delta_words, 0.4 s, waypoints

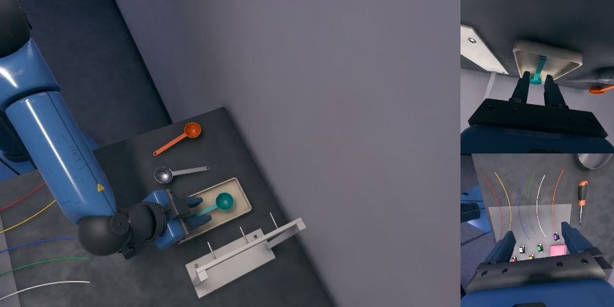R -349 436 17, 18 98 -3, 57 -13 -81, 94. L 30 649 171, 66 68 33, -46 1 89, 32. Base. Camera 682, 13 89 43, 99 -15 0

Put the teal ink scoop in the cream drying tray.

R right 0 L left 23 up 59 near 6 tipnear 3 cw 9 tipright 2 B500500500
